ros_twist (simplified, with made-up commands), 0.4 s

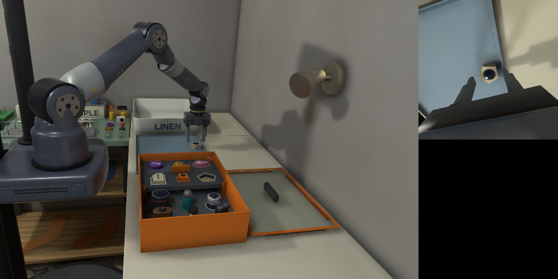R 524 369 47, -1 -1 -100, 100 4 -1, 62. Base. Camera 269 -869 533, 23 90 -36, 97 -22 7

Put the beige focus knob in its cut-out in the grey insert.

twist: {linear: {x: -0.002, y: -0.001, z: -0.037}, angular: {x: 0.02, y: -0.02, z: 0.00}}
gripper: {position: 0.062}
cmd_vel: {linear: {x: 0.000, y: 0.000}, angular: {z: 0.000}}
